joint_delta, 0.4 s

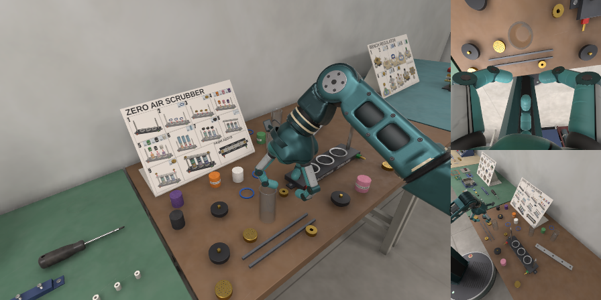R joints -40 -7 124 31 -91 134, 257 227 960, 0 0 -100, 7 -100 0, 49, tips 0 -33 137, 28 16 137, -28 16 137. Torso joints 811. Base. Camera -173 276 1336, 83 18 -53, 16 -98 -8

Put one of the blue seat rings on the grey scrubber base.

R497501499498501502501t500500500i500500500m500500500 B558504581
